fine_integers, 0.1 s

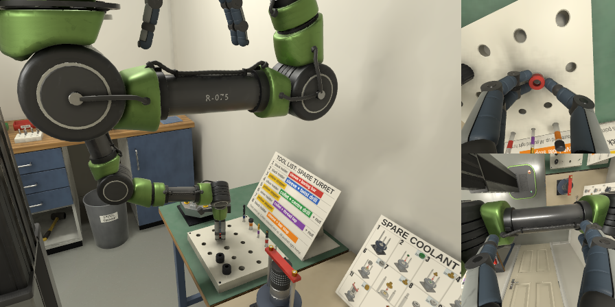R 257 -223 1616, 0 0 -100, 100 0 0, 126, tips 0 -75 146, 12 74 147, -12 74 147. L 498 241 857, 0 0 -100, 41 91 0, 19, tips 0 18 146, 12 -18 147, -12 -17 147. Base. Camera 85 -691 1639, 41 82 -39, 90 -44 0
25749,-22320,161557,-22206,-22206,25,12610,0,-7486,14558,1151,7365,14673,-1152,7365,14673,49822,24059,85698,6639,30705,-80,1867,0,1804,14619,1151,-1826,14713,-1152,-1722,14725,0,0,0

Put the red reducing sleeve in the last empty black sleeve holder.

25777,-22318,161556,-22211,-22210,14,12610,0,-7483,14560,1152,7360,14675,-1152,7361,14675,49835,24026,85729,6641,30705,-74,267,0,994,14277,1152,-1349,14536,-1151,-1140,14488,-2,2,0
